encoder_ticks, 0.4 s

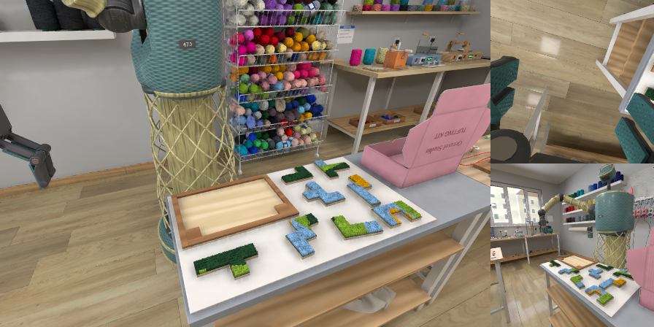R joints 129 45 26 98 116 56 -151, 754 -409 295, 0 0 -100, 0 100 0, 112. Torso joints 762. Camera 1206 -146 537, -81 29 -51, 34 94 -1
3515,2564,2346,3165,3371,2685,335,112,762

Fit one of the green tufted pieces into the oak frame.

3513,2561,2347,3164,3371,2685,337,112,762
